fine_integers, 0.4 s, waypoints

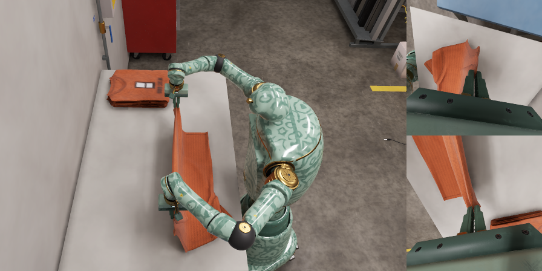R 477 -320 233, 1 0 -100, 100 -1 1, 4. L 484 297 233, -1 0 -100, 100 0 -1, 5. Base. Camera 473 1066 1563, -7 -66 -75, -100 4 5
47711,-32020,23347,22305,22028,74,425,48425,29698,23294,-22196,-22091,166,479,0,0,0

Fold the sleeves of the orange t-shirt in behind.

50058,-32065,21240,22290,22001,163,0,50703,29740,21142,-22254,-22127,30,653,1,0,0
